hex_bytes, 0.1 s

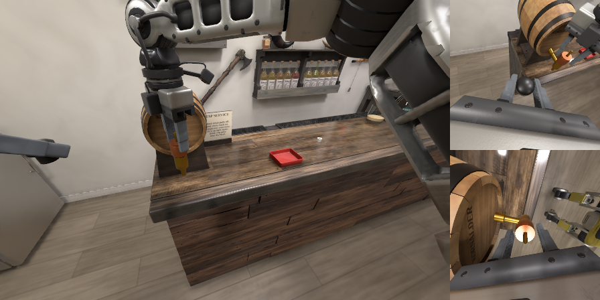R -111 174 305, 0 100 0, 68 0 -74, 47. L -274 124 195, 17 66 74, 97 1 -23, 32. Base. Head -17 33. Camera 350, 0 54 84, 100 0 0

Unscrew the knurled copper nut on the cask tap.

800800800801800850920800800800800800800CB5800800800800800
